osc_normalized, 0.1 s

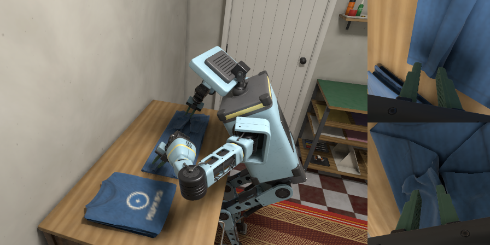R 440 -280 56, 40 -1 -92, -92 -2 -40, 24. L 486 255 52, 57 1 -82, -82 -1 -57, 24. Base. Camera 149 1158 899, 19 -83 -53, -97 -24 3

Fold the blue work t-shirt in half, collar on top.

[0.007, 0.025, 0.014, -0.009, 0.007, 0.051, 0.56, -0.011, -0.010, 0.014, -0.014, 0.012, 0.052, 0.56, 0.000, 0.000, 0.000]
